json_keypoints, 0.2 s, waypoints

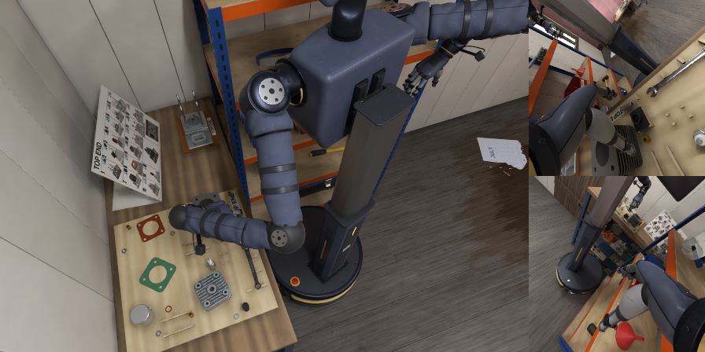R 17 -466 242, 0 0 -100, 13 99 0, 96, tips 15 -12 123, 21 106 124, 4 106 125, -13 107 122, -28 104 102. L 77 415 109, 24 -6 -97, 26 96 0, 96, tips 15 12 123, 23 -106 124, 6 -106 125, -10 -40 67, -21 -38 63. Base. Camera -421 566 1135, 46 -31 -83, -60 -80 -4
{"right": {"points": [16.9, -466.8, 362.3, 9.1, -523.9, 242.2, 24.3, -408.9, 242.5], "thumb": [15.0, -12.0, 123.1], "index": [21.1, 105.7, 124.2], "middle": [4.0, 106.2, 125.3], "ring": [-12.5, 106.7, 121.6], "little": [-28.1, 104.4, 102.2]}, "left": {"points": [48.1, 422.0, 225.0, 91.9, 470.5, 108.8, 61.2, 358.7, 108.5], "thumb": [15.1, 12.3, 123.0], "index": [23.2, -105.5, 124.3], "middle": [5.9, -106.2, 125.3], "ring": [-9.9, -40.0, 67.0], "little": [-21.5, -38.5, 62.7]}, "base": [0.0, 0.0, 0.000]}

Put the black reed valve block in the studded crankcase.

{"right": {"thumb": [14.9, -11.9, 123.1], "index": [21.1, 105.6, 124.3], "middle": [3.9, 106.2, 125.3], "ring": [-12.6, 106.7, 121.6]}, "left": {"points": [48.1, 422.2, 225.0, 91.3, 468.4, 108.8, 61.9, 361.2, 108.5], "thumb": [15.1, 4.3, 124.0], "index": [23.2, -94.5, 125.3], "middle": [5.9, -98.2, 125.3], "ring": [-9.7, -39.9, 66.3], "little": [-21.5, -39.5, 59.7]}, "base": [-0.1, 0.0, 0.000]}
